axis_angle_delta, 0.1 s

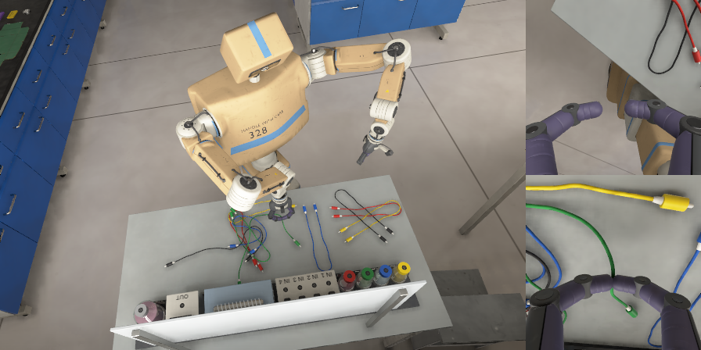R 299 -118 49, 12 -6 -99, 40 92 -1, 0, tips 0 -8 132, 0 6 133. L 337 295 172, -13 -3 -99, 24 -97 0, 21, tips 0 19 130, 0 -19 131. Base. Camera 818 -451 1312, -50 26 -83, 58 81 -9

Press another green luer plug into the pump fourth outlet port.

right position: -0.9 0.4 -2.4; rotation: 0.72 -0.65 0.25 0.2; gripper: 0.1; thumb: 0.0 1.1 -0.7; index: 0.0 -1.6 -1.1
left position: 0.0 0.0 0.0; rotation: 0.97 -0.26 -0.03 0.1; gripper: 2.2; thumb: 0.0 0.0 0.0; index: 0.0 0.0 0.0
